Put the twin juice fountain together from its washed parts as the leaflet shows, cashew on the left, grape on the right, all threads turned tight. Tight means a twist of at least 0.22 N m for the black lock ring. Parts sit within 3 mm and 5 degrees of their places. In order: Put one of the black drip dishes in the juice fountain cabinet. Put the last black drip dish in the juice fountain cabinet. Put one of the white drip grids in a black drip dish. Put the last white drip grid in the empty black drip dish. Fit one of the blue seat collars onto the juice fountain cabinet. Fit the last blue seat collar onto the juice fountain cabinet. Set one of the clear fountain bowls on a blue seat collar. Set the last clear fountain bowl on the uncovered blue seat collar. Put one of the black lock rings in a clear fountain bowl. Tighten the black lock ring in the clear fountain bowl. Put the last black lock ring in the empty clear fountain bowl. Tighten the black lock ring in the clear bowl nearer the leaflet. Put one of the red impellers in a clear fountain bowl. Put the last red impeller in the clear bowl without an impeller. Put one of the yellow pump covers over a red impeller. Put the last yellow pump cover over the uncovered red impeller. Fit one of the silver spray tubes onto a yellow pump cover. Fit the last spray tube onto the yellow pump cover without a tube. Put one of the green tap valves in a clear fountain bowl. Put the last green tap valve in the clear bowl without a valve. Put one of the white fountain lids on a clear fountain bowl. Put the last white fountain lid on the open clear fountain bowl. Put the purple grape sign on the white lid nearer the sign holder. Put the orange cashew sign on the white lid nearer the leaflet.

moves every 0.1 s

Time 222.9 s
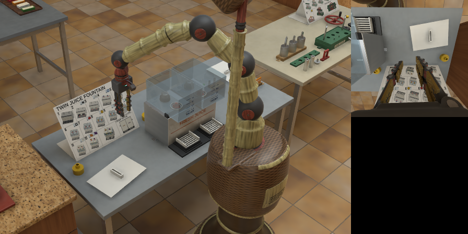C536 R440822703502600500431501428040e531703685

R453528471499492502500
R453529471499491502500
R454529471500491502500
R454529471500491502500
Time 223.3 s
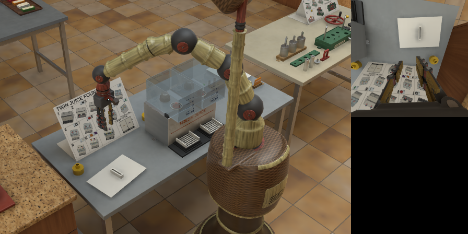C536 R420835691501600500440501420040e513716682

R453529471500491502500
R454530472500491502500
R454530472500491502500
R456532473500492502500
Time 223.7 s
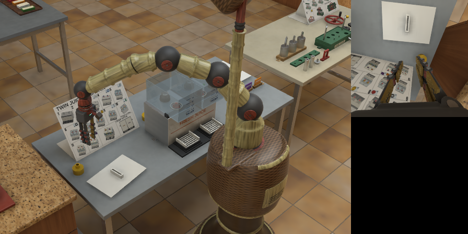C536 R399847679501600500451501413040e496735677

R460535474499492501500
R470538480499494501500
R480537487500496502500
R491529494
